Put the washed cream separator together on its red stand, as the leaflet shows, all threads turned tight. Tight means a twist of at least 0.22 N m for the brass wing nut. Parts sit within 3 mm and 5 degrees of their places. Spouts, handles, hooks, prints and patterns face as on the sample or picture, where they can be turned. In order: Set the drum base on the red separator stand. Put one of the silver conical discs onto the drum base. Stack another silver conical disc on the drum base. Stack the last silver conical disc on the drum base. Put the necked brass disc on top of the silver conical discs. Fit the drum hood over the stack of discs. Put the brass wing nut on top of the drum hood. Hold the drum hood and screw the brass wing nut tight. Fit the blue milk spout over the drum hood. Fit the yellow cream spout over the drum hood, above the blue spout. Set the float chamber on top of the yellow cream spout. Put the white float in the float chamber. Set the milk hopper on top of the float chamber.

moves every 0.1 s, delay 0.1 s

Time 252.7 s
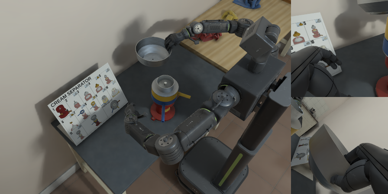C553 R532760539445583489429447454000t514532604i518543604m502542604r490544602l477550591e646742562 L485795451539580545557518420064t513499604i519422605m505422605r492466556l482468550e520729361

R508458458499489501500e491483502
R510461456499489501500e492481502
R511464454499490501500
R513467452499490502500
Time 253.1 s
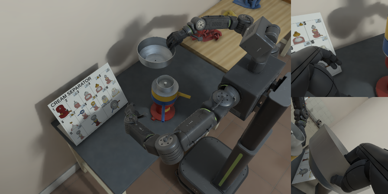C553 R534747525447583483435447446000t514532604i518543604m502542604r490544602l477550591e643735563 L485795451539580545557518420064t513499604i519422605m505422605r492466556l482468550e520729361

R514471450499490502500
R514473449499489502500
R514476450499490501500
R513480455499491501500
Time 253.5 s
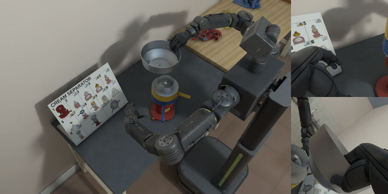C553 R538738509449583477441447439000t514532604i518543604m502542604r490544602l477550591e640730563 L485795451539580545557518420064t513499604i519422605m505422605r492466556l482468550e520729361

R512487461499492501500
R510497470499493502500e491498498
R508509479e496505499
R505517488498497501500e498510499
